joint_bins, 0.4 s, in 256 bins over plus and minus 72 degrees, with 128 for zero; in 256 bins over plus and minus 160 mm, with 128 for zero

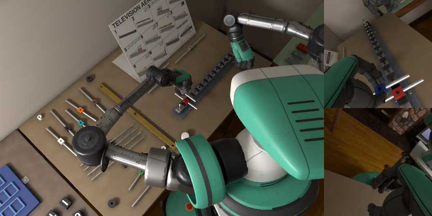R joints 114 34 -108 82 122 -114 -148, 464 -193 916, -3 0 -100, -96 -27 3, 28, tips 15 25 124, 24 68 125, 6 68 125, -10 40 66, -22 39 60. L joints 100 61 -94 120 97 -47 -3, 441 79 891, -11 -10 -99, -49 87 -3, 13, tips 15 -33 124, 24 -61 125, 6 -61 125, -10 -42 56, -22 -42 51. Torso joints 194. Base. Camera -100 360 1835, 46 -16 -87, -33 -95 0

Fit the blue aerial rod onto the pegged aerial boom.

128 128 128 128 128 128 128 73 128 128 128 128 128 128 128 128 128 128 128 128 128 128 128 130 123 122 130 121 133 137 1 128 128 128 128 128 128 128 128 128 128 128 128 128 128 128 128 128 128 128
